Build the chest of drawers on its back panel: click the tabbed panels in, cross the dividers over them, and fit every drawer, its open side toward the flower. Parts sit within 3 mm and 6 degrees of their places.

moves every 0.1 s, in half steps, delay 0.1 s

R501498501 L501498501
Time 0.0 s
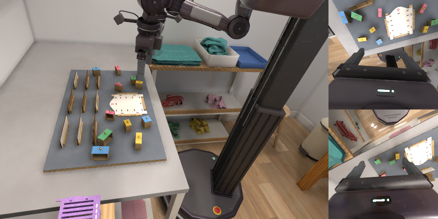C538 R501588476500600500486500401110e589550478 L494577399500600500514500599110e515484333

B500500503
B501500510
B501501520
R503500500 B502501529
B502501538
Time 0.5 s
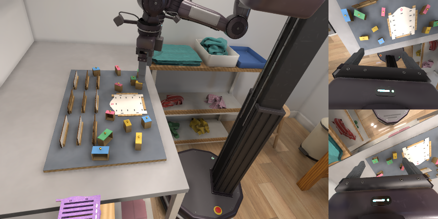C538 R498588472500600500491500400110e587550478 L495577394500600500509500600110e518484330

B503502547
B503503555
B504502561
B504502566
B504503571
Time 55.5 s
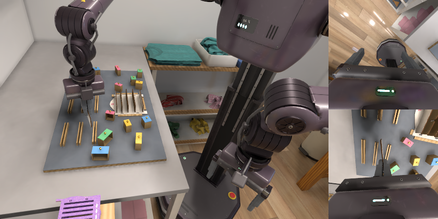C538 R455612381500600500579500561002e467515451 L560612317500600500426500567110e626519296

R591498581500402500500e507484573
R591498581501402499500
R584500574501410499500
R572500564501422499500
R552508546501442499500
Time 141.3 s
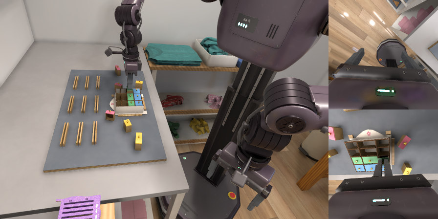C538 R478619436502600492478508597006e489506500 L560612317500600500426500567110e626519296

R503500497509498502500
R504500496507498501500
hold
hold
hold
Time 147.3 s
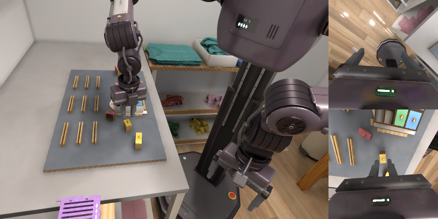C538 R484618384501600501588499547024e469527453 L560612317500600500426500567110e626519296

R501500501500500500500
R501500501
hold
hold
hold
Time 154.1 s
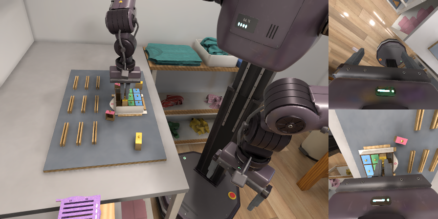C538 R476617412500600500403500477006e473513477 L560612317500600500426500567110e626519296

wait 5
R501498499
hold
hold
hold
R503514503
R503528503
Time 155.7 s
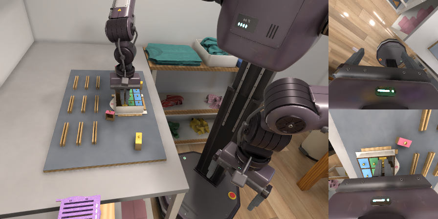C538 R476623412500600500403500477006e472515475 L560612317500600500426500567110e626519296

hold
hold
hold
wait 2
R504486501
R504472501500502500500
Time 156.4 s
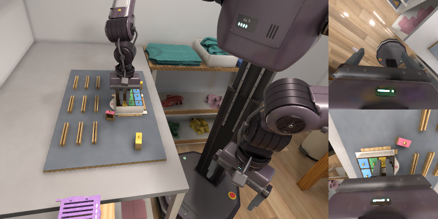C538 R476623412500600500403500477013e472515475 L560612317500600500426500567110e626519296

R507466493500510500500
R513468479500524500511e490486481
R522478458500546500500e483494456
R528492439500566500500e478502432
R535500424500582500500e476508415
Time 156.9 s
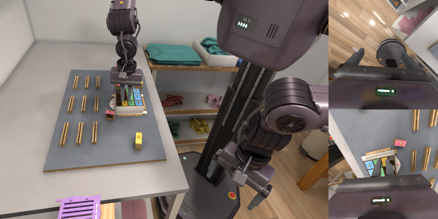C538 R479616407500600500400500497013e471513472 L560612317500600500426500567110e626518296

R539498414500594500500
R541498411500600500500
R543500412500600500500
R540502415500598500500
R538502421500592500500
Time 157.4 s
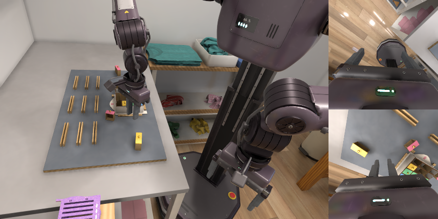C538 R490617381500600500441500581024e467519442 L560612317500600500426500567110e626518296

R530504436499574501500
R523504453499554501500e511510446
R513502474500532500500e508504464
R505500491500514500500
hold
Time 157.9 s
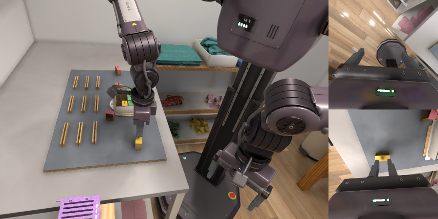C538 R496618367500600500491500600024e469522430 L560612317500600500426500567110e626519296

hold
hold
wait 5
R500500503
hold
R500498503
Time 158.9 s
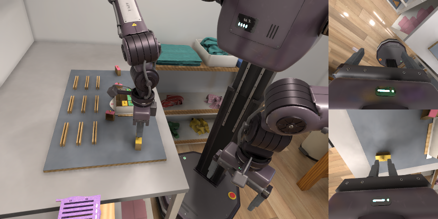C538 R496618367500600500492500600024e469522430 L560612317500600500426500567110e626519296

hold
R501500501
R500510503500502500500
R500520503
R501524501
R501522501500500500476
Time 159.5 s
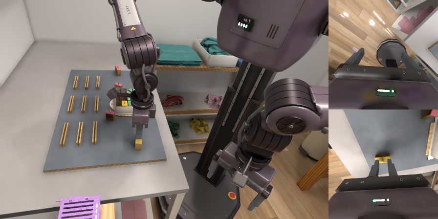C538 R496622367500600500493500600024e470524430 L560612317500600500426500567110e626519296

R501514501
R501506501
hold
hold
hold
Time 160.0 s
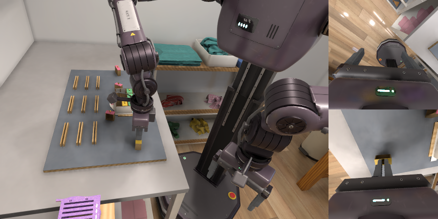C538 R496624367500600500493500600006e470525429 L560612317500600500426500567110e626519296

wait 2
R501474501
R501450501
R501430501e492456503
R500424506e492432501
R495448517e493442507
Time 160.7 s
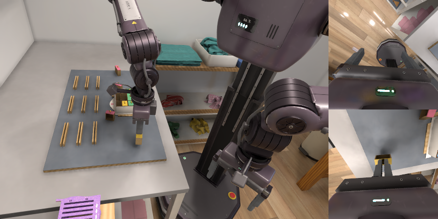C538 R496614367500600500493500600006e469520430 L560612317500600500426500567110e626519296

R491480532500498500500e493470526
R479496559500494500500
R466498587500492500500
R457500609500492500500
R453500622500492500500
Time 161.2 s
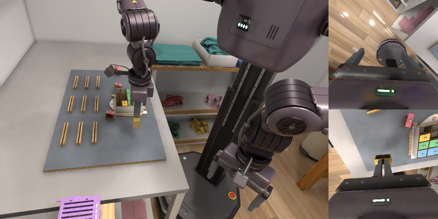C538 R491607379500600500489500599006e467511444 L560612316500600500426500567110e626519296

R452500626500490500500
R453500622500490500500
R457502612500492500500
R465504597501492501500
R476510569
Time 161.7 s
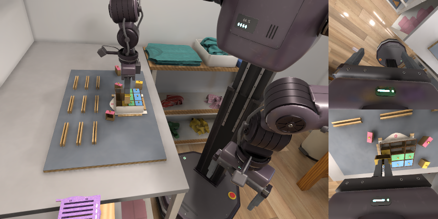C538 R477608415500600499480501598006e478512487 L560612317500600500426500567110e626519296

R484516542503498500500
R491514519
R500508503500498500500
R503502500
hold
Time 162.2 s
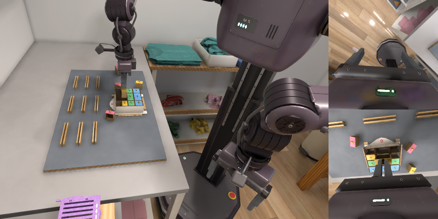C538 R473611423500600500477500597006e481512490 L559612317500600500426500567110e626519296

hold
hold
hold
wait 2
R504498498
hold
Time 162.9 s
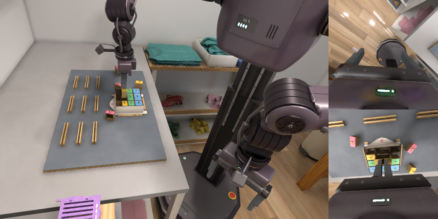C538 R473611423500600500477500597006e481512490 L560612317500600500426500567110e626519296

hold
hold
R503502500
R506504500
R504504501
R503506500
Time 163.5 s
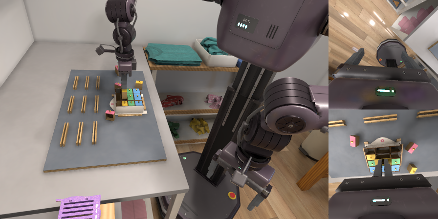C538 R474612423500600500477500597006e480512490 L560612317500600500426500567110e626519296

R503516500
R503526500
R501520501
hold
hold
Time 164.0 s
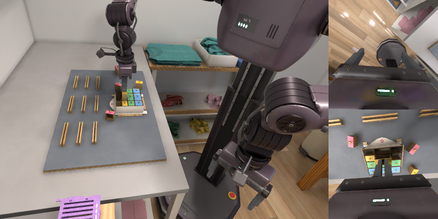C538 R474615423500600500477500597006e480513489 L560612317500600500426500567110e626519296

hold
R503502497
R503492497
R504484498
R504478501
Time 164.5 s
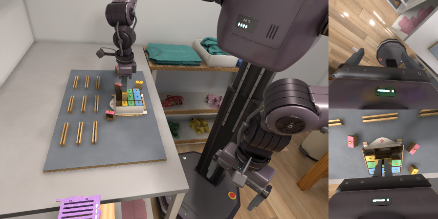C538 R474615423500600500477500597006e480513489 L560612317500600500426500567110e626519296

R504484504
hold
hold
R501498499
hold
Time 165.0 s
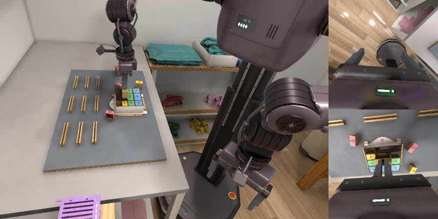C538 R474612423500600500477500597006e480512490 L560612317500600500426500567110e626519296

hold
hold
R501502501
R501508501
R501520501
R501528501
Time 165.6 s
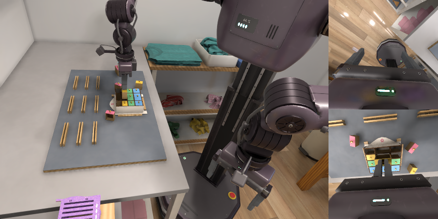C538 R474613423500600500477500597006e480513489 L560612317500600500426500567110e626519296

R503518500
hold
R501498501
hold
R503502500
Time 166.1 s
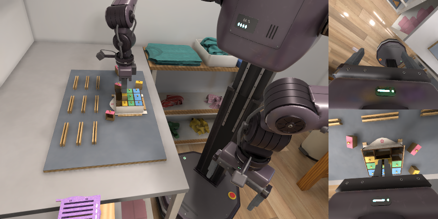C538 R474617423500600500477500597006e479513488 L560612317500600500426500567110e626519296

R503514500
R501528499
R501530499
R501526501499500501510
R503514500499500501507
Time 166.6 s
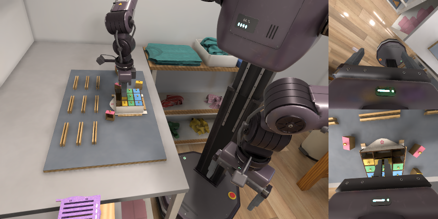C538 R473622423500600500477500597006e478514486 L560612317500600500426500567110e626519296

hold
R503502503
hold
hold
hold
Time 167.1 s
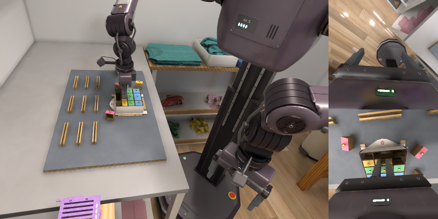C538 R474623423500600500477500597012e478514486 L560612317500600500426500567110e626519296

hold
hold
R503488503
R502472504500502500500
R503464508500510500500
R508468518500524500511
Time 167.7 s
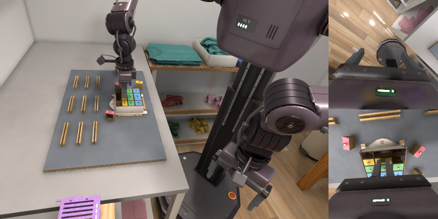C538 R474621423500600500478500597013e479514487 L559612317500600500426500567110e626519296

R515480532500546500500
R518492546500566500500
R522498557500582500500
R524500564500594500500
R525500568500598500500e556498552 Le496500502
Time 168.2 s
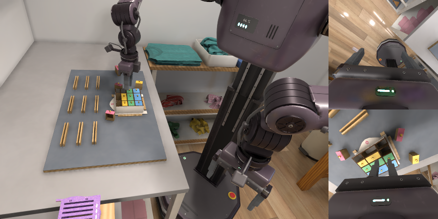C538 R477616433500600500528500596024e487512498 L560612317500600500426500567110e626519296

R525498568500598500500e564500554
R525500565500598500500e565498547
R528504565501596499500e565498539
R522504554500582500500e558498530
R517504544501564501500e543496524
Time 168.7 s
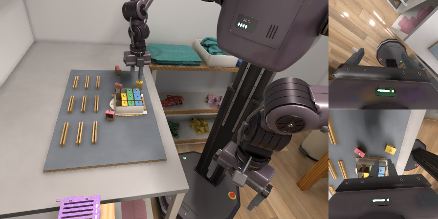C538 R484617452500600500594500533024e506511513 L560612317500600500426500567110e626519296

R512504529503542500500e525502514
R506502514500522500500e513502506
R503500505
hold
R503498500500500500500
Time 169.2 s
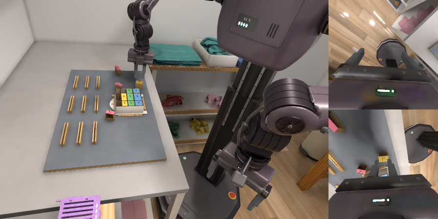C538 R486618459500600500600500497024e514511516 L560612317500600500426500567110e626519296

hold
hold
R503510500
R503520500
R503524500
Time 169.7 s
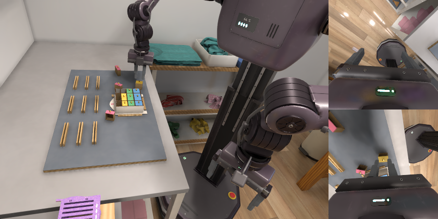C538 R486620458500600500600500497024e512511516 L560612317500600500426500567110e626519296

R504522501500502500476
R504514501
hold
hold
hold
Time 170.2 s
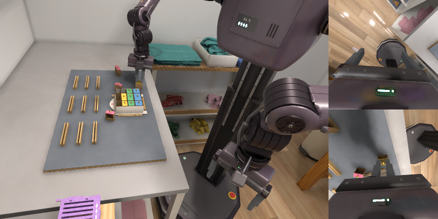C538 R486624459500600500600500497007e510511515 L560612317500600500426500567110e626519296

hold
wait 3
R501476499
R501450499
R503430503e536498516
R503424503500498500500e536498513
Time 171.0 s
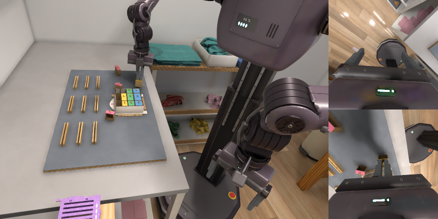C538 R486617458500600500600500497006e516510517 L559612317500600500426500567110e626519296

R501450496500488500500e512500505
R495480488500476500500e483500495
R487494478501454499500e461504487
R481498470500432500500
R475500462500416500500
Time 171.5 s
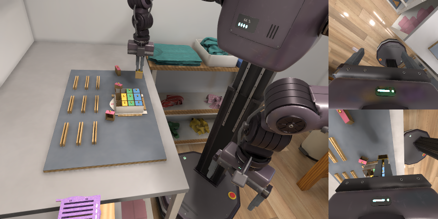C538 R485607456500600500599500517006e515510517 L560612317500600500426500567110e626519296

R476500458500408500500
R475498453499404501500e443504468
R475498453499402501500e448510468
R475498456499402501500
R475500459499404501500
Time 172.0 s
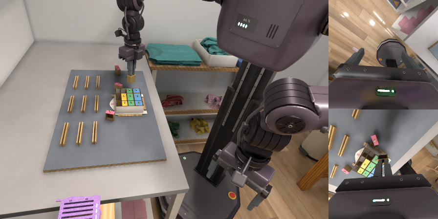C538 R477608444500600500549500587006e499511509 L560612317500600500426500567110e626519296

R479504463500418500500
R484506470501434501500
R490510481500458503500
R497514492499478501500
R500510497
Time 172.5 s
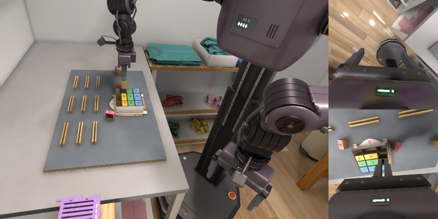C538 R471610434499600500480500598006e489511500 L559612317500600500426500567110e626519296

R503504500500498500500
R503502500
hold
hold
hold
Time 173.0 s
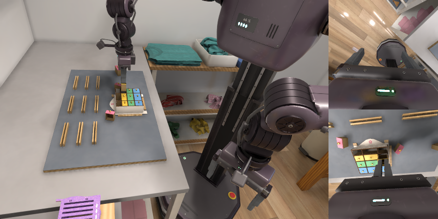C538 R471612434500600500478500597006e488511499 L560612317500600500426500567110e626519296

hold
R501502501
R501508501
R503520503
R503528503
R503518500
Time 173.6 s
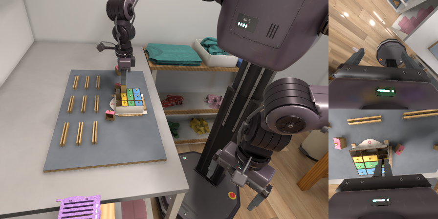C538 R471615434500600500478500597006e487511499 L560612317500600500426500567110e626519296

hold
R501498501
hold
R503502500
R503514500
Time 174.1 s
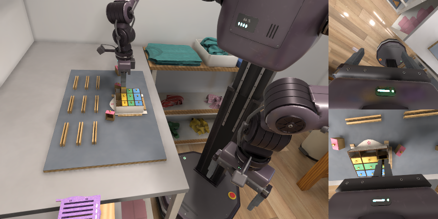C538 R471617434500600500478500597006e487512498 L560612317500600500426500567110e626519296

R503528500
R503532500
R503526500500500500510
R503512500500500500507
hold
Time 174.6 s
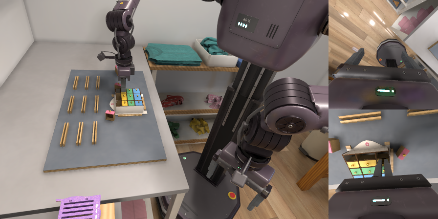C538 R471623434500600500478500597006e484512495 L560612317500600500426500567110e626519296

hold
hold
hold
hold
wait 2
R501486501
